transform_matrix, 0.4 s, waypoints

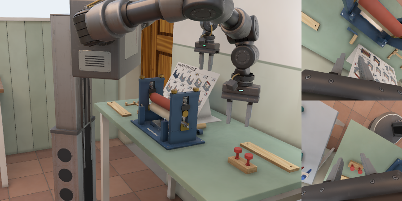R 538 -226 246, -1 0 -100, -98 22 1, 46. L 417 331 319, 0 0 -100, -86 51 0, 36. Base. Camera 436 -1249 582, -17 95 -27, 98 18 3
right matrix: -0.216 -0.976 -0.010 0.538 -0.976 0.216 0.004 -0.226 -0.001 0.011 -1.000 0.246; gripper: 0.046
left matrix: -0.507 -0.862 -0.001 0.417 -0.862 0.507 0.002 0.331 -0.002 0.002 -1.000 0.319; gripper: 0.036
base: 0.000 0.000 0.000

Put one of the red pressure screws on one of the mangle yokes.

right matrix: 0.374 -0.927 0.001 0.576 -0.927 -0.374 0.004 -0.141 -0.004 -0.002 -1.000 0.161
left matrix: -0.507 -0.862 -0.002 0.417 -0.862 0.507 0.001 0.332 0.000 0.002 -1.000 0.318
